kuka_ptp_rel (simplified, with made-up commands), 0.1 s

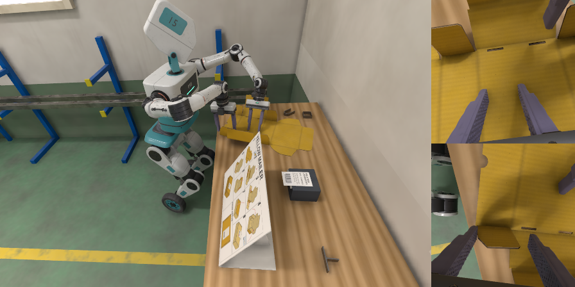R joints 115 31 -103 116 -76 81 -6, 389 -94 57, 10 -1 -100, 99 -4 10, 85. L joints 110 21 -121 80 -41 50 -54, 526 0 19, -1 -50 -86, -100 2 -1, 50. Torso joints 237. Base. Camera 722 -1038 820, -30 70 -65, 94 34 -7

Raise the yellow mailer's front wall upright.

R: PTP_REL {A1 0.09, A2 0.17, A3 0.27, A4 -0.78, A5 0.25, A6 0.22, A7 -0.89}
R: GRIP(84.2)
